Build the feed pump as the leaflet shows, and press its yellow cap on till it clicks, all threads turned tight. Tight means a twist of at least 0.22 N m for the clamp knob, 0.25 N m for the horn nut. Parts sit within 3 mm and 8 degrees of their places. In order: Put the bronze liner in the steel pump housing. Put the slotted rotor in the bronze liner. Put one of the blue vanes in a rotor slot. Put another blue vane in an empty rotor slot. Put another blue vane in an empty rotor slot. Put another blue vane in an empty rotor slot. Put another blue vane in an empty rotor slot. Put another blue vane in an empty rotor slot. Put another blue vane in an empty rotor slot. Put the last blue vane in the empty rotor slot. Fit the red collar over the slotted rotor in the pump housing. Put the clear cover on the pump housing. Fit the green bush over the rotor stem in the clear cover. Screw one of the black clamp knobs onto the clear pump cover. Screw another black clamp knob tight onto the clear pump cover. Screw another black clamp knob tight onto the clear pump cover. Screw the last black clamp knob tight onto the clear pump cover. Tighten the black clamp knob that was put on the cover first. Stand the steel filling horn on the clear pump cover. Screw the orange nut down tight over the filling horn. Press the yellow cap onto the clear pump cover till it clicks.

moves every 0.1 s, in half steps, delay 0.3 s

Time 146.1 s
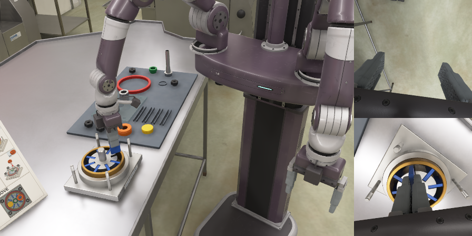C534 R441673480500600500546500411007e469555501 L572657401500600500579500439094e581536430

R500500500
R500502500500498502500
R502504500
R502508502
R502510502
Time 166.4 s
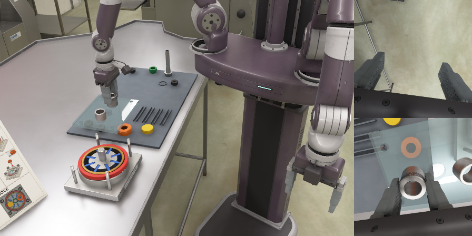C534 R433661531500600501469502405042e466543534 L572657402500600500579500439094e581536430

R503472396
R503476398
R502496405496502501500
R500518419
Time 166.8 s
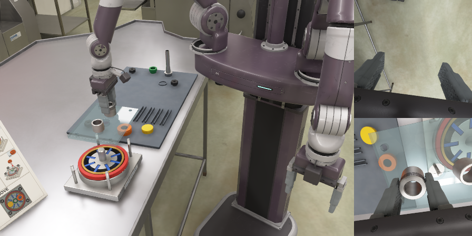C534 R435657509500600502471502404042e470541520 L572657402500600500579500439094e581536430

R500530452
R499528480
R501514496
hold
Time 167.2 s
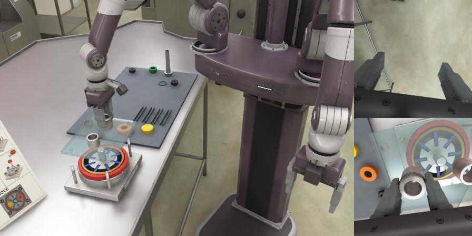C534 R435658489500600503469503405042e471545509 L572657401500600500579500439094e581536430

hold
hold
R502494498496500501500
R500496498496502501500
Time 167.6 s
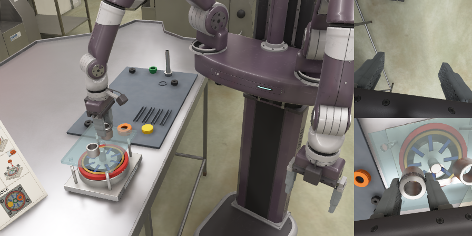C534 R435663486500600502470502405042e469548507 L572657402500600500579500439094e581536430

R500498500496502499500
R500500500
R500502500
R502504500
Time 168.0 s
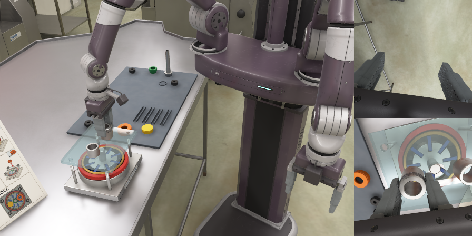C534 R435663486500600501469501405042e469549507 L572657401500600500579500439094e581536430

R504504501
R502504500
R502504500496500501500
R502504502
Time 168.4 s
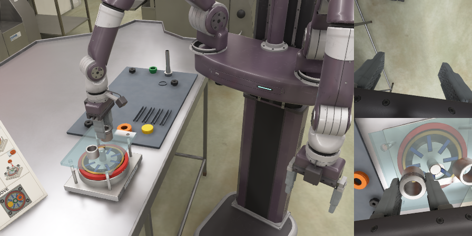C534 R434665486501600500469501405042e468550507 L572657401500600500579500439094e581536430

R502504502
R504506501
R502504500
R502504500
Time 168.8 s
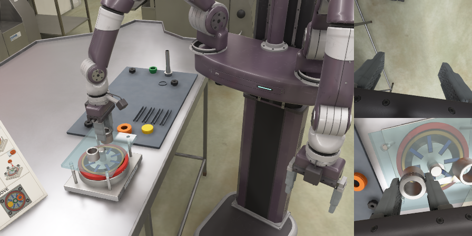C534 R434667486501600500469500405042e467552506 L572657401500600500579500439094e581536430

R502502500
R502502500
R502504500
R502504500
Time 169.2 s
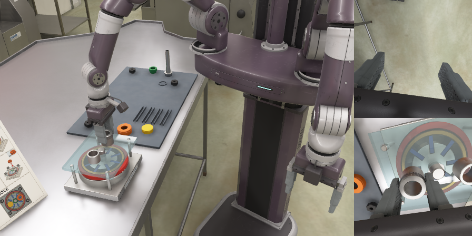C534 R434670486501600500469500405042e467554506 L572657401500600500579500439094e581536430

R502504500
R502504500
R504502501
R502500500
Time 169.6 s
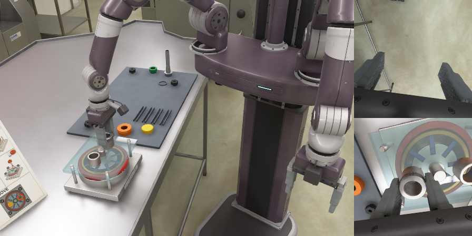C534 R434673486500600500469500405042e466556506 L572657401500600500579500439094e581536430

R502500500
hold
hold
R502494500
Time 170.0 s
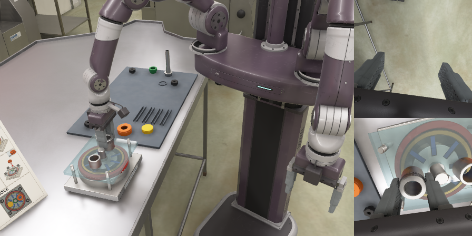C534 R434675486500600500469500405042e465557505 L572657401500600500579500439094e581536430

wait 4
R502492502
hold
hold
hold
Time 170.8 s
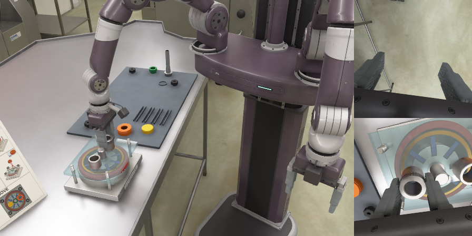C534 R434675486500600500469500405042e465558505 L572657401500600500579500439094e581536430

R502498500500500500510
R502498500500500500504
hold
R502500500500502500500
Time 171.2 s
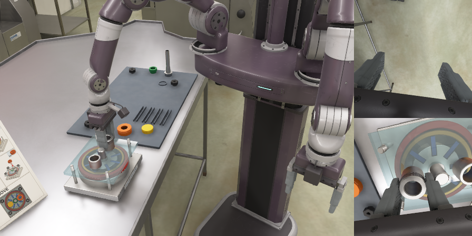C534 R434675486501600500469500405045e465557505 L572657401500600500579500439094e581536430

hold
R504496501
R504488502
R502482502
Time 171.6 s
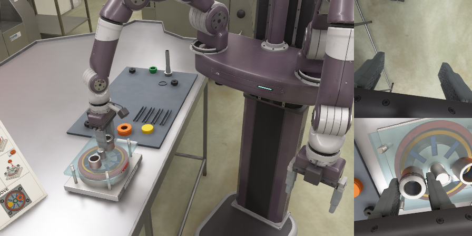C534 R434675486500600500469500405046e465558505 L572657401500600500579500439094e581536430

R502478502
R502478500
R502480500
R502488502
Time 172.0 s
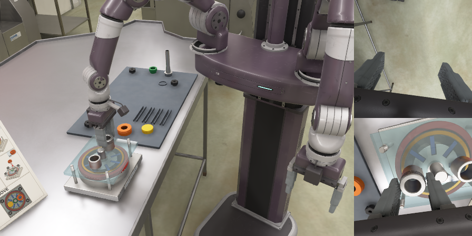C534 R435672486500600500468500405046e466556505 L572657402500600500579500439094e581536430

hold
hold
hold
hold
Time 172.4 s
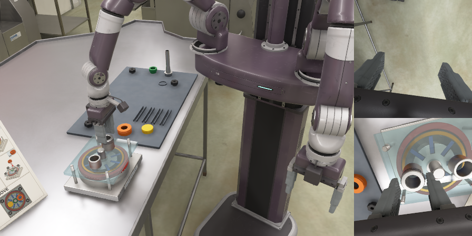C534 R435669486500600500468500405046e467553506 L572657401500600500579500439094e581536430

R501478504500500500516
R500462512
R500462544500504500500
R502474577500508500500
R502492597500512500500
R498506607500514500500
